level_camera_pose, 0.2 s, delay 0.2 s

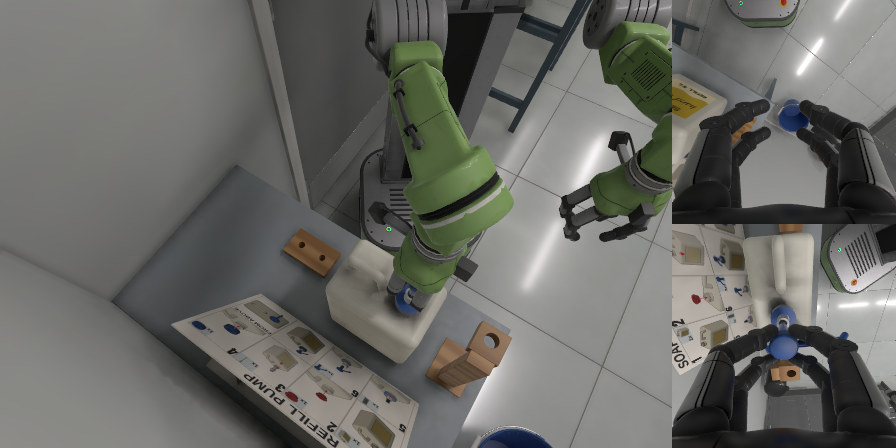R 99 579 185, 1 100 1, 60 -1 80, 10, tips 19 -13 145, 18 13 145, -18 12 146, -18 -12 146. L 391 628 290, 0 100 0, 100 0 -4, 32, tips 18 24 147, 18 -24 147, -18 -24 147, -18 24 147. Base. Camera 1657, -3 90 43, 100 4 0
R525645296501600501560499580010t500500500i500500500m500500500r500500500 L598657322500600500600500496032t500500500i500500500m500500500r500500500 B500500500

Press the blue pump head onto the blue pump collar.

R525648296502600502562498578000t500504498i500492497m500493497r500508497 L598657323500600499600500496032i500500501
